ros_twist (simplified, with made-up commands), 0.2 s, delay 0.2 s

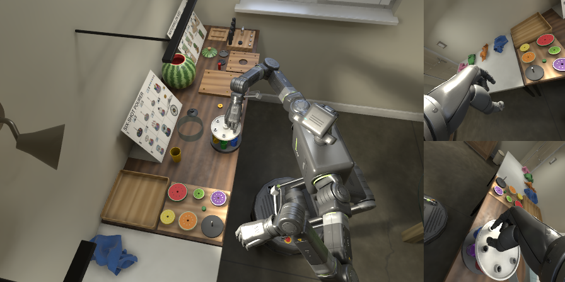R 372 -242 154, 0 0 -100, 40 92 0, 13, tips 15 27 125, 15 68 127, 6 43 74, -10 41 65, -22 40 59. L 434 350 320, 0 0 -100, -100 0 0, 33, tips 15 -13 125, 15 -80 126, 6 -43 74, -10 -41 66, -22 -39 59. Base. Camera 567 596 1314, -5 -55 -83, -99 13 -3

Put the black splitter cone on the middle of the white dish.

right_twist: {linear: {x: -0.015, y: -0.032, z: 0.032}, angular: {x: -0.01, y: 0.05, z: -0.04}}
right_gripper: {position: 0.020}
right_thumb: {thumb_x: 0.000, thumb_y: -0.033, thumb_z: 0.000}
right_index: {index_x: 0.000, index_y: 0.033, index_z: 0.000}
right_middle: {middle_x: 0.000, middle_y: 0.000, middle_z: 0.000}
right_ring: {ring_x: 0.000, ring_y: 0.000, ring_z: 0.000}
right_little: {little_x: 0.000, little_y: 0.000, little_z: 0.000}
left_twist: {linear: {x: 0.000, y: 0.000, z: 0.000}, angular: {x: 0.00, y: 0.00, z: 0.00}}
left_gripper: {position: 0.034}
left_thumb: {thumb_x: 0.000, thumb_y: 0.000, thumb_z: 0.000}
left_index: {index_x: 0.000, index_y: 0.000, index_z: 0.000}
left_middle: {middle_x: 0.000, middle_y: 0.000, middle_z: 0.000}
left_ring: {ring_x: 0.000, ring_y: 0.000, ring_z: 0.000}
left_little: {little_x: 0.000, little_y: 0.000, little_z: 0.000}
cmd_vel: {linear: {x: 0.000, y: 0.000}, angular: {z: 0.00}}
